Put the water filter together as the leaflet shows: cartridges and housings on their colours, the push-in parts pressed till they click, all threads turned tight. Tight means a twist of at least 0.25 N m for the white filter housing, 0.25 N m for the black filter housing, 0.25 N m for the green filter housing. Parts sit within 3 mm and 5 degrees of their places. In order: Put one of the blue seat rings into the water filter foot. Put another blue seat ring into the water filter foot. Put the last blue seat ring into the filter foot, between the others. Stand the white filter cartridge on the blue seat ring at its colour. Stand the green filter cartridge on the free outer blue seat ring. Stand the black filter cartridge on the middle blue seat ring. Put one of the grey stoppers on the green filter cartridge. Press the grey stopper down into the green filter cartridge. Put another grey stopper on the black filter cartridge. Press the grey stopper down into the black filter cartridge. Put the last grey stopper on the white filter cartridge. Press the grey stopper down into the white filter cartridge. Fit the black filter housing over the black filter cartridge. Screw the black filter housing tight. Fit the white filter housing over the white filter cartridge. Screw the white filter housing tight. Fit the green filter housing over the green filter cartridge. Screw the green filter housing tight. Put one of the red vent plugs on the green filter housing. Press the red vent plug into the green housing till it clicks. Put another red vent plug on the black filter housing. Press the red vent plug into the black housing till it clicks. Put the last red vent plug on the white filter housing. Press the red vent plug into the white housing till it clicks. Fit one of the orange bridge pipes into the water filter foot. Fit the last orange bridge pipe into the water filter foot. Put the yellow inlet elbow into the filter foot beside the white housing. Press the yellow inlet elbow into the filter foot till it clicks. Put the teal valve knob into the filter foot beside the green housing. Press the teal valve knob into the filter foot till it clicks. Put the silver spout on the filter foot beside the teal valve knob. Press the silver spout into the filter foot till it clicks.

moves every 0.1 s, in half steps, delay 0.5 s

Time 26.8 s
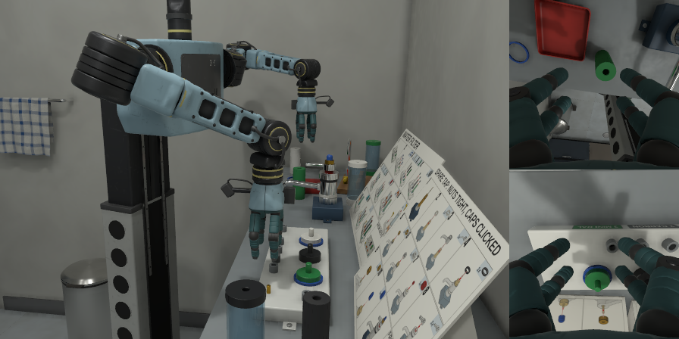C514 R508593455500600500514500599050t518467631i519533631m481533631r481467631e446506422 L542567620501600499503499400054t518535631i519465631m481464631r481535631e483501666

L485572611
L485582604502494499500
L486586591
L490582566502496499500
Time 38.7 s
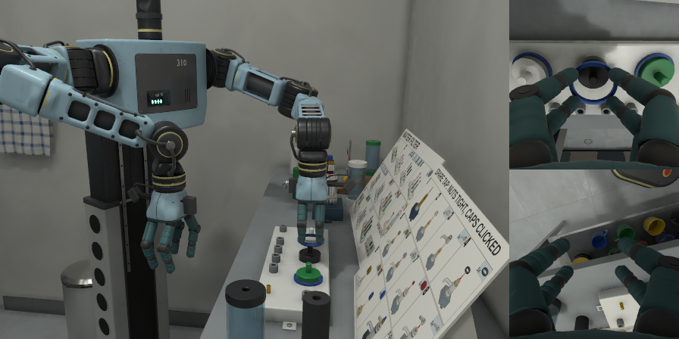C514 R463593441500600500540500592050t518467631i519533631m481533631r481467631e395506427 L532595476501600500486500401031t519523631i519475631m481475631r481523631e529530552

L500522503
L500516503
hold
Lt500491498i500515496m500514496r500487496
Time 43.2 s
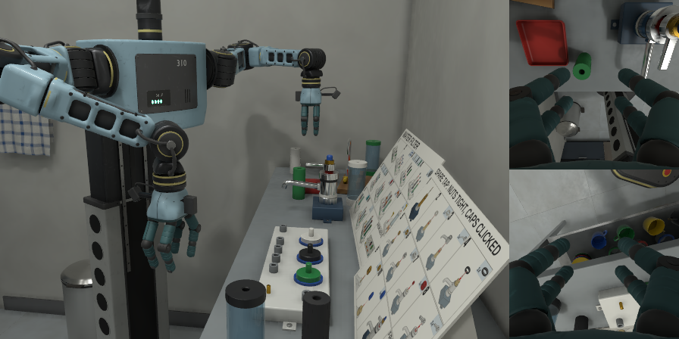C514 R463593442500600500540500592050t518467631i519533631m481533631r481467631e395506427 L545558609501600499486499401050t518533631i519467631m481467631r481533631e483501655

L494520637e477506499
L493522635e483510500
L491526633e496508501
L489528633e504512502
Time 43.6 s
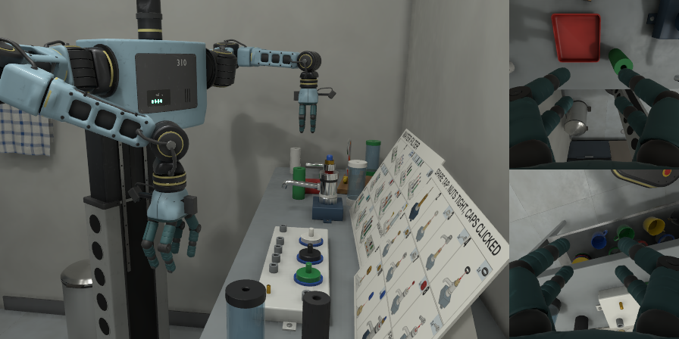C514 R463593442500600500540500592050t518467631i519533631m481533631r481467631e395506427 L545560630501600499486499401050t518533631i519467631m481467631r481533631e473500656

L489532633503498500500e511514502
L486536632e520520503
L485542628503500500500
L485548621
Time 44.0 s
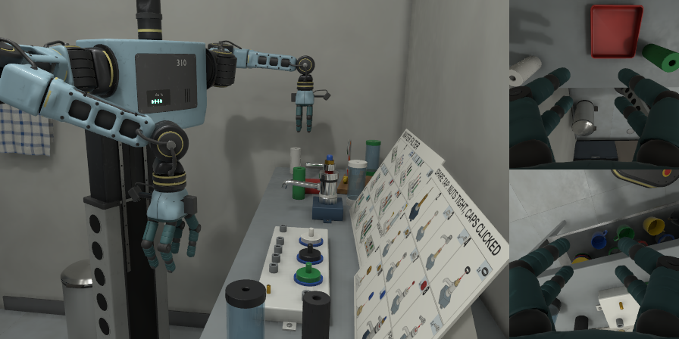C514 R463593442500600500539500592050t518467631i519533631m481533631r481467631e395506427 L544564657501600498486498401050t518533631i519467631m481467631r481533631e468501656

L486552598
L488548572
L493532542
hold
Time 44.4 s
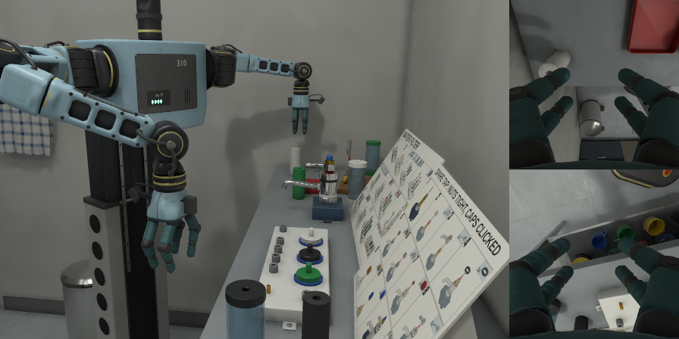C514 R463593442500600500539500592050t518467631i519533631m481533631r481467631e395506427 L542571681500600498486498401050t518533631i519467631m481467631r481533631e471505656

hold
hold
hold
hold
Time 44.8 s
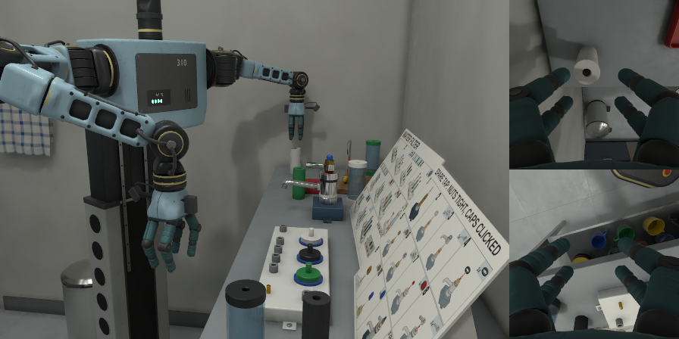C514 R463593442500600500539500592050t518467631i519533631m481533631r481467631e395506427 L541579694500600498486498401050t518533631i519467631m481467631r481533631e475508657

hold
hold
L498498497
hold
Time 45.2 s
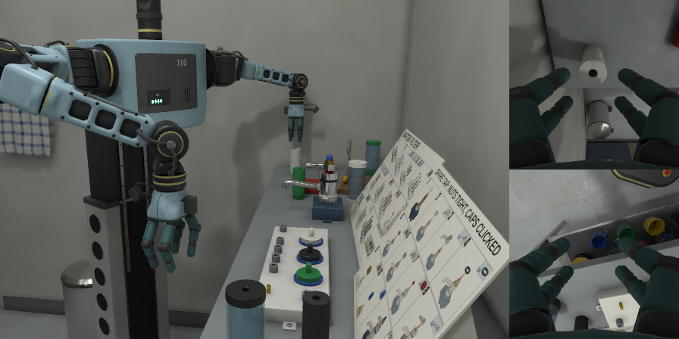C514 R463593442500600500540500592050t518467631i519533631m481533631r481467631e395506427 L541580696500600499486499401050t518533631i519467631m481467631r481533631e477509656

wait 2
L498520501
L498542504
L498560504
L500562503e516530498
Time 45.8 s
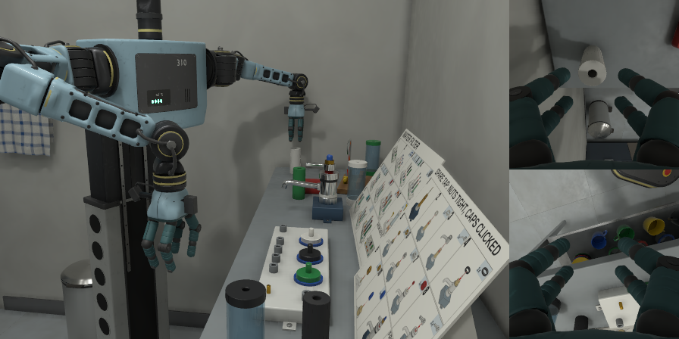C514 R463593442500600500540500592050t518467631i519533631m481533631r481467631e395506427 L541580695500600499486500401050t518533631i519467631m481467631r481533631e477509656

L498554501e510528497
L497542500e505522497
L496524498
hold
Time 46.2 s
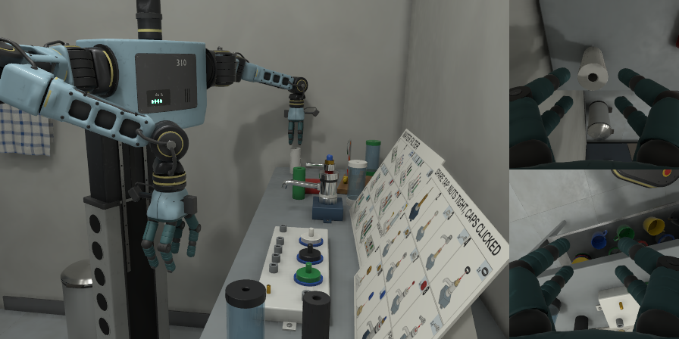C514 R463593442500600500540500592050t518467631i519533631m481533631r481467631e395506427 L541584696500600499486499401050t518533631i519467631m481467631r481533631e478510656

hold
hold
L500498500t500494500i500506500m500506500r500494500
Lt500488500i500512500m500512500r500488500
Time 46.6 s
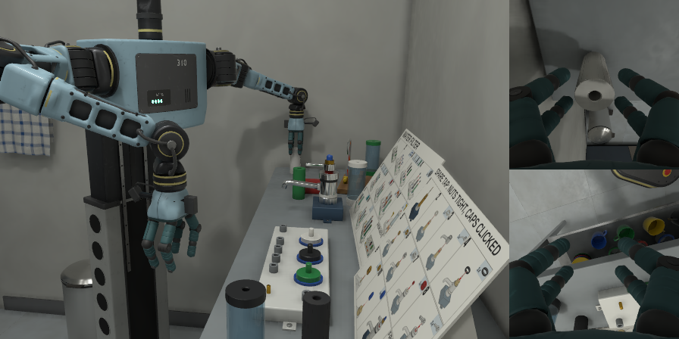C514 R463593442500600500540500592050t518467631i519533631m481533631r481467631e395506427 L541595696500600499486499401050t518533631i519467631m481467631r481533631e480516656

Lt500488500i500512500m500512500r500488500
Lt500488500i500512500m500512500r500488500
Lt500498500i500502500m500503500r500498500
L497496500t500490497i500516495m500516495r500484495
L497484500t500478489i500533482m500534482r500467482
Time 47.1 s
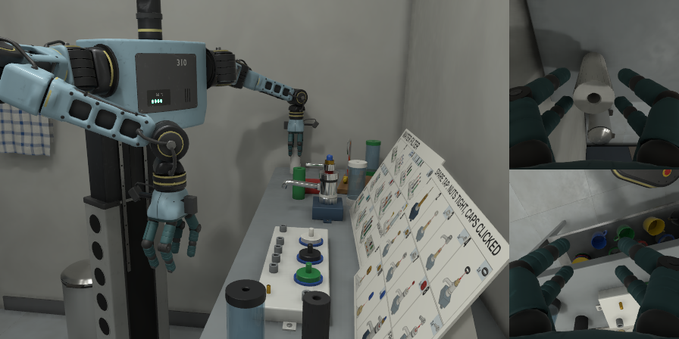C514 R463593442500600500540500592050t518467631i519533631m481533631r481467631e395506427 L541595696500600499486499401045t518530631i519469631m481469631r481531631e480516656

L500466497t500468480i500545466m500546466r500454466
L507440485501498502500t500470482i500543467m500544467
L514420468t499472484
L525410445500496500500t499474485i500542468
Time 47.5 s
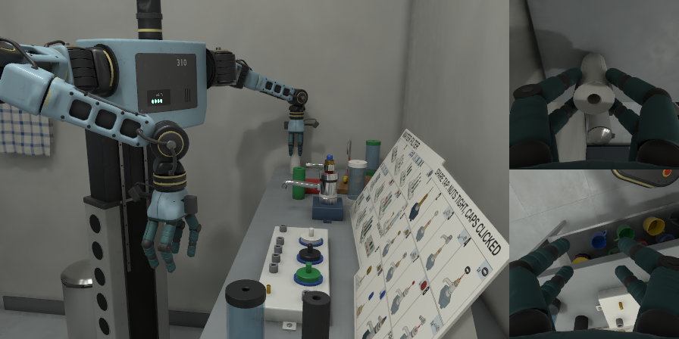C514 R463593442500600500540500592050t518467631i519533631m481533631r481467631e395506427 L541595696500600499486499401024t518519631i519480631m481479631r481520631e480516656

L536412423500496500500e491468501
L545420407500496500500e500474500
L548430398500496500500e506478498
L549440392499496498500e513480498
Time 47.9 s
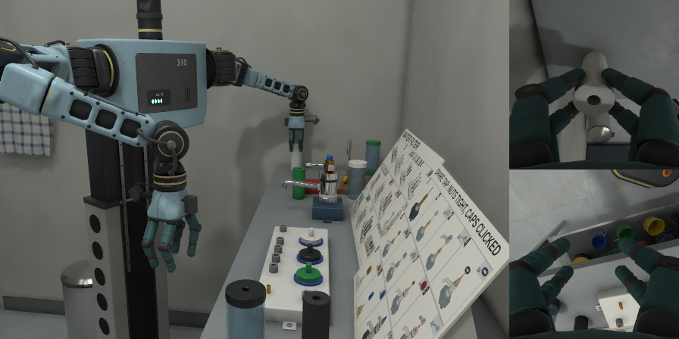C514 R463593442500600500540500592050t518467631i519533631m481533631r481467631e395506427 L542588695500600500487500401014t520514628i519484629m481483630r481517630e478511656

L548446388499494498500e520488498
L547452383e532490497
L546458382498496501500e541496496
L545462380498496501500
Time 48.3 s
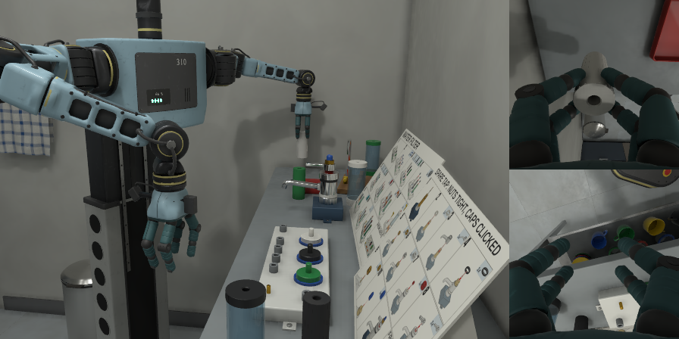C514 R463593442500600500540500592050t518467631i519533631m481533631r481467631e395506427 L549573681500600501489501401014t520514628i519484629m481483630r481517630e477505656

L544464378498494501500
L541468378
L537472376499496498500
L533474374499496498500
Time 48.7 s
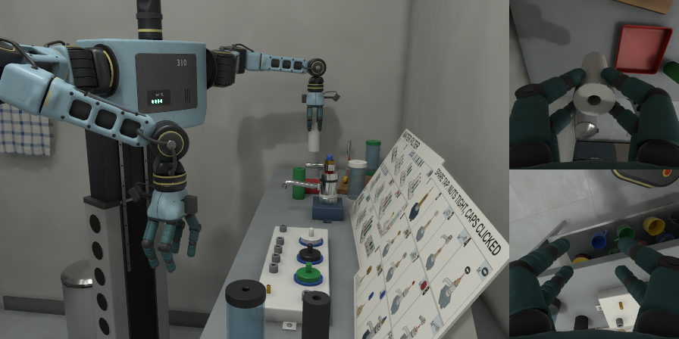C514 R463593442500600500540500592050t518467631i519533631m481533631r481467631e395506427 L556564664500600501492501400014t520514628i519484629m481484630r481517630e480503656

L530476373499494498500e570516478
L528480373
L525482372499496498500
L522484372500496500500
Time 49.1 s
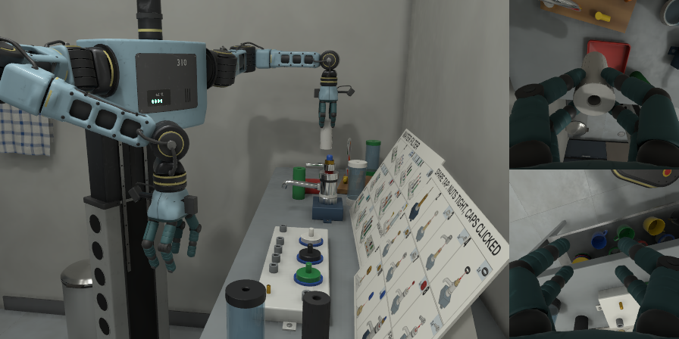C514 R463593442500600500540500592050t518467631i519533631m481533631r481467631e395506427 L566557639499600501495501400014t520514628i519484629m481484630r481517630e492502654

L516486371498496501500t498474486i501542469m501542468r501457467
L514488370497496500500
L508492369499496498500i501542468m501542467r501456466
L502496368499494498500i501542468m501543467r501457467
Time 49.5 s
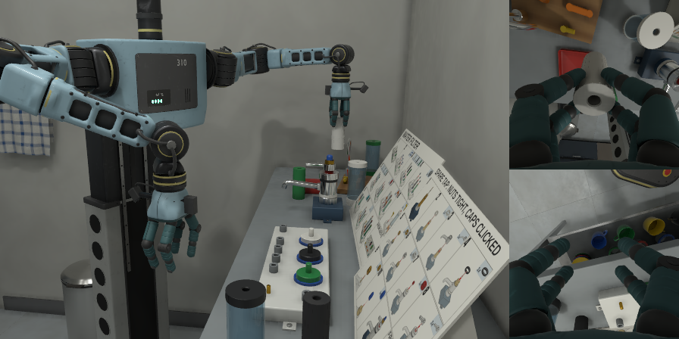C514 R463593442500600500539500592050t518467631i519533631m481533631r481467631e395506427 L571554619500600501498501400014t520514628i519484629m481484630r481517630e501504650

L497498367i501542468m501543467r501457467
L491500369499496498500i501542468m501542467r501457466
L485504368500496500500i501542468m501542467r501457466
L478506371500496500500t498475486i501542468m501543467r501457466
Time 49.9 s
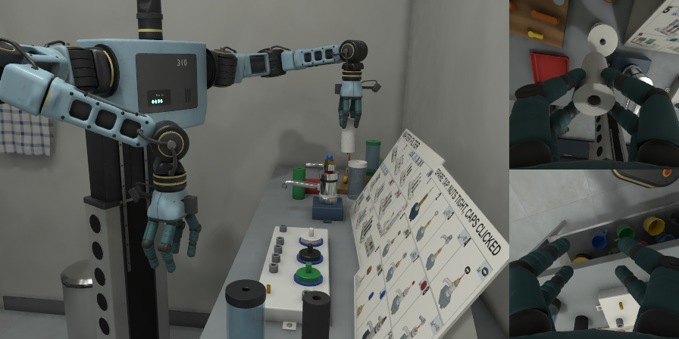C514 R463593442500600500539500592050t518467631i519533631m481533631r481467631e395506427 L574552596499600501500501400014t520514628i519484629m481483630r481517630e515507642

L472510370497496500500i501542468m501543467r501457467e549508417
L464512373497494500500i501542468m501543467r501457467e540510418
L458516375i502542468m502543467r502457466e537510410
L452520380499496498500i502542468m502543467r502457466
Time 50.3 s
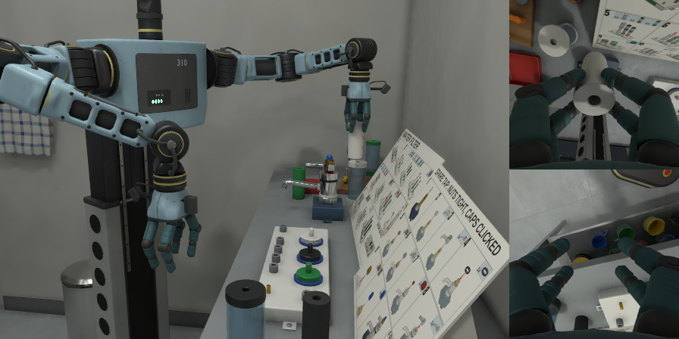C514 R463593442500600500540500592050t518467631i519533631m481533631r481467631e395506427 L575552572500600501503501400014t520514628i519484629m481483630r481517630e527510630

L445524384499496498500i502542468m502543467r502457466
L436528389500496500500i502542469m502543467r502457467
L429532393498496501500i502542469m502543467r502457467
L424536399498496501500i502542469m502543467r502457467
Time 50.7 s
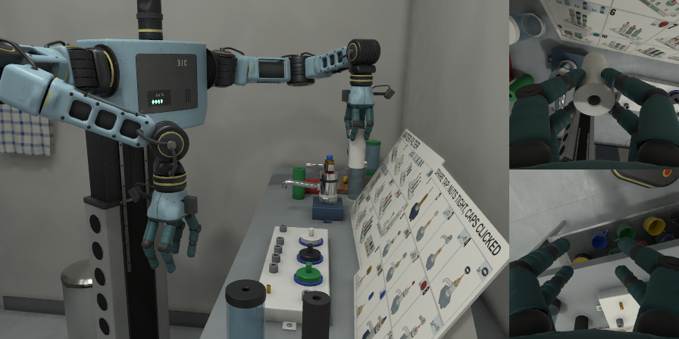C514 R463593442500600500539500592050t518467631i519533631m481533631r481467631e395506427 L569554545500600501507501400014t520515628i519484629m481483630r481517630e538513611

L420540405497494500500t498475487i502542469m502543467r502457467
L416546412i502542468m502543466r502457466
L413550422i502542468m502543466r502457466
L426550440i502542468m502543466r502457466
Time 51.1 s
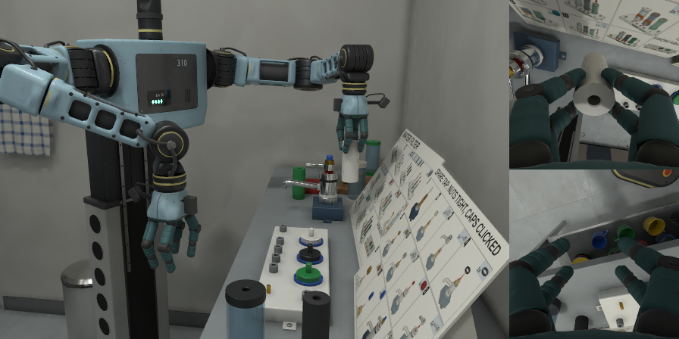C514 R463593442500600500540500592050t518467631i519533631m481533631r481467631e395506427 L559559524500600501509501400014t520515628i519484629m481483630r481517630e541516595

L441548458i502542468m502543466r502457466
L466530480i502542468m502543466r502457466
L484514494i502542468m502543466r502457466
Li502542468m502543466r502457466
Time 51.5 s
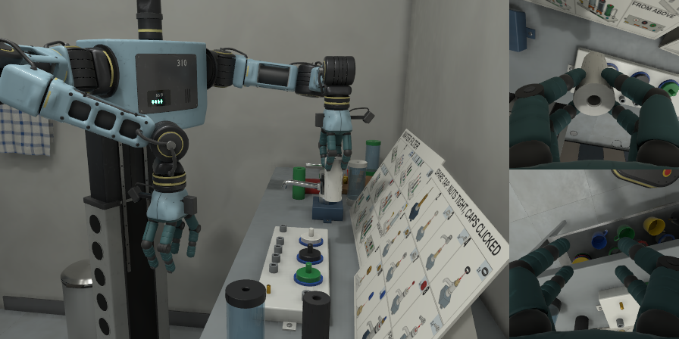C514 R463593442500600500540500592050t518467631i519533631m481533631r481467631e395506427 L545566507500600501512501401015t520515628i519484629m481483630r481517630e541520581

Li502542468m502543466r502457466
Li502542468m502543466r502457466
Li502542468m502543466r502457466
Li502542469m502543467r502457466
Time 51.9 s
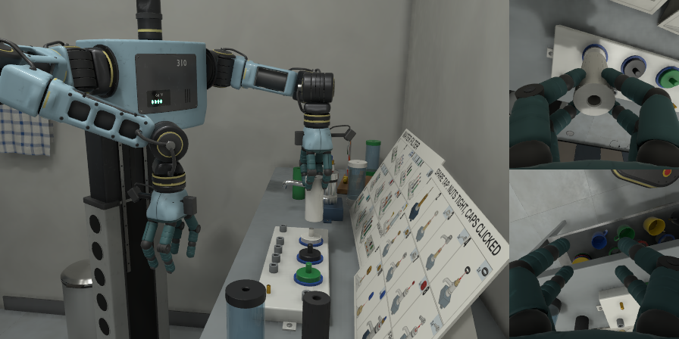C514 R463593441500600500539500592050t518467631i519533631m481533631r481467631e395506427 L535574499500600501512501401015t520515628i519484629m481483630r481517630e540523576

Li502542469m502543467r502457466
L501500504i502542468m502543466r502457466
Li502542468m502543466r502457466
Li502542468m502543466r502456466
L498498504i502542468m502543466r502456466
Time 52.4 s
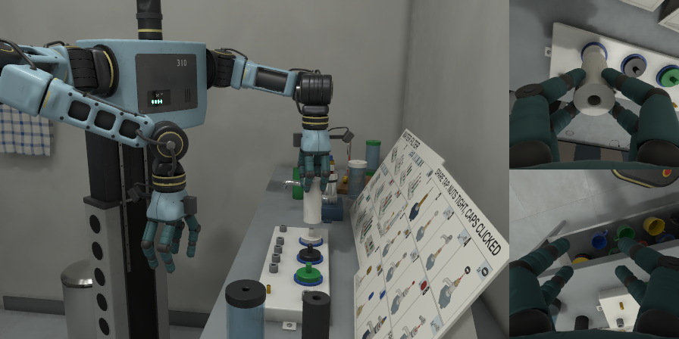C514 R463593442500600500540500592050t518467631i519533631m481533631r481467631e395506427 L535574500500600500512500401015t520515628i519484629m481483630r481517630e540524576

Li502542468m502543466r502456466
Li503542468m502543466r502456466
L500504503i503542468m502543466r502456466
L498514501500500503500i503542468m503543466r502456466
L498522501i503542468m503543466r503456465
L497524502500500503500i503542468m503543466r503456465
L497522502t497475487i503542468m503543466r503456465
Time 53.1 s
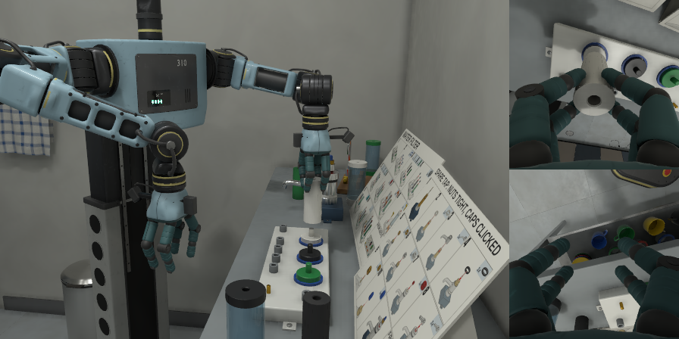C514 R463593442500600500540500592050t518467631i519533631m481533631r481467631e395506427 L535574500500600500512500401015t520515628i519484629m481483630r481517630e540524576

L498522504i503542468m503543466r503456465
L500522503i503542468m503543466r503456465
L500526503t498475487i503542469m503543466r503456466
L500530503i503542469m503543466r503456466
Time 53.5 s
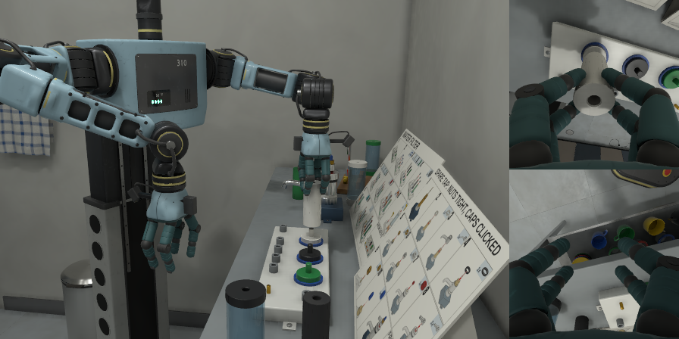C514 R463593442500600500540500592050t518467631i519533631m481533631r481467631e395506427 L535577500499600500512500401015t520515628i519484629m481483630r481517630e540525576

L500530503i503542469m503543466r503456466
L500530503i503542469m503543466r503456466
L500528503i503542469m503543466r503456466
L500526503i503542469m503543466r503456466
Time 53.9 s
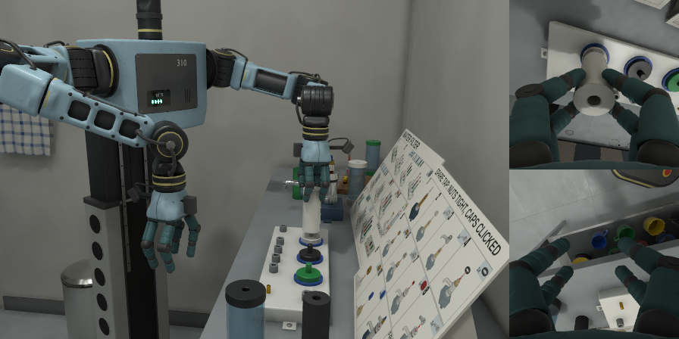C514 R463593442500600500540500592050t518467631i519533631m481533631r481467631e395506427 L535581500498600500512500401015t519515629i519484629m481483630r481517630e539526577

L498528504t500472483m500542468r500457467
hold
hold
L500524503
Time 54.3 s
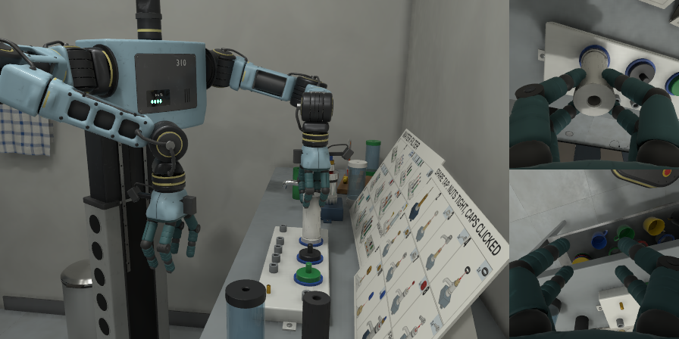C514 R463593442500600500540500592050t518467631i519533631m481533631r481467631e395506427 L535584500499600500512500401015t519515629i519484629m481483630r481517630e539528576

L500518503t498474485r500457468
L500510503
L500504503
L500500503
hold
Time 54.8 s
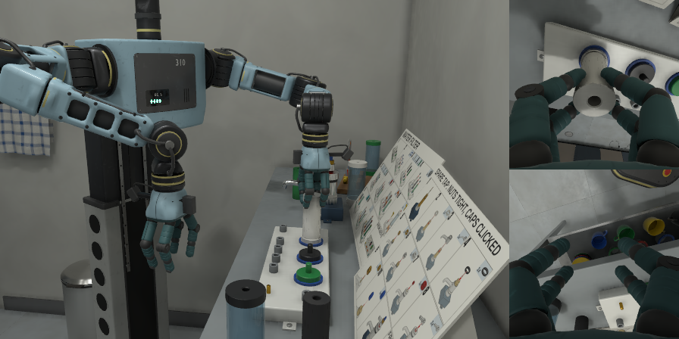C514 R463593442500600500540500592050t518467631i519533631m481533631r481467631e395506427 L535584500499600500512500401014t521514628i519484629m481484629r481517629e539528576

hold
L497500502t499480490i500534479m500534479r500465479
Lt499493497i500513495m500513495r500487495
L498498501t500501500i500499500m500499500r500501500
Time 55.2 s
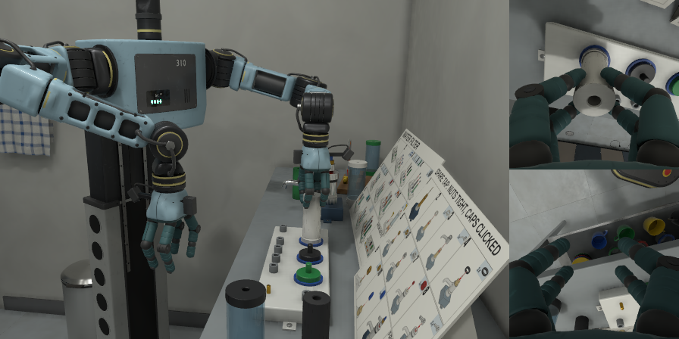C514 R463593442500600500540500592050t518467631i519533631m481533631r481467631e395506427 L535584500498600500512501401014t521514628i519484629m481484629r481517629e539528576

Lt500503500i500497500m500497500r500503500
L498488501t500504500i500496500m500496500r500504500
L498474504t499514502i500487501m500487501r500512501
L498450504t498517502i500485501m500485501r500514501
L500432510500498500500t498512502i500489501m500488501r500510501
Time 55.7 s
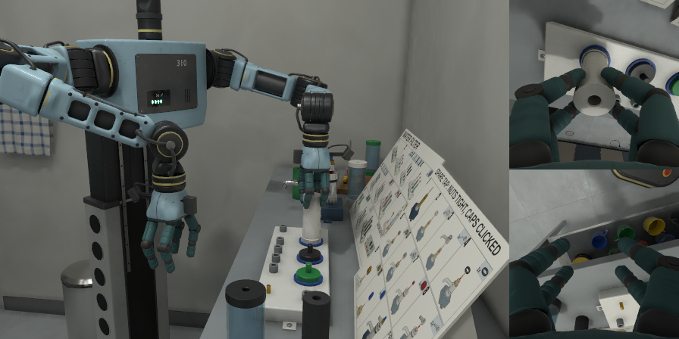C514 R463593442500600500539500592050t518467631i519533631m481533631r481467631e395506427 L535584500498600500512501401016t521515628i519483629m481483630r481518630e539528576

L501420536500494500500t499504501i500496500m500495500r500504500
L502418565500488500500m500499500
L502430596500480500500m500501500
L503444615501472502500
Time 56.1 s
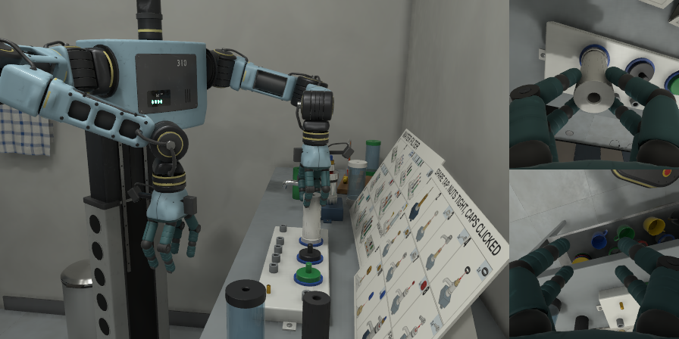C514 R463593442500600500539500592050t518467631i519533631m481533631r481467631e395506427 L535581500498600500512500401034t520525629i519475630m481475630r481526630e539526577

L504460627501468502500
L504470630503466500500
L502478631503466500500
L500484632503466500500
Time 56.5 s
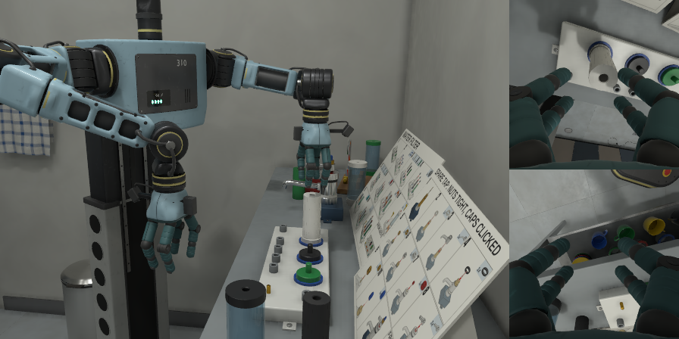C514 R463593441500600500539500592050t518467631i519533631m481533631r481467631e395506427 L535567507499600499517500401048t519532631i519468631m481467631r481532631e541521586

L500490635503466500500
L500494635503466500500
L499498633501466502500
L497502634503464500500
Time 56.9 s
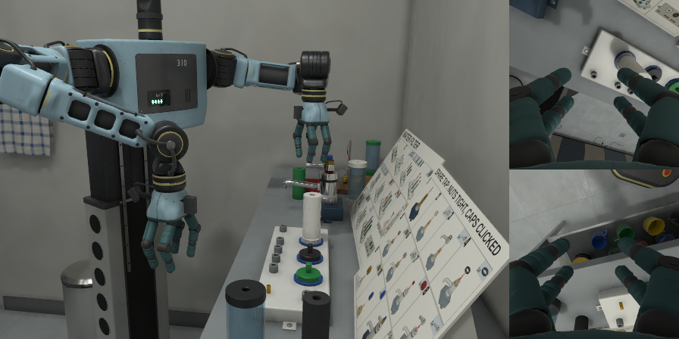C514 R463593442500600500539500592050t518467631i519533631m481533631r481467631e395506427 L536561526499600499533499406048t519532631i519468631m481468631r481532631e540518602

L497508634503464500500
L496512633503466500500e379458585
L495518631501466502500e373462570
L494522629501466502500e371468557
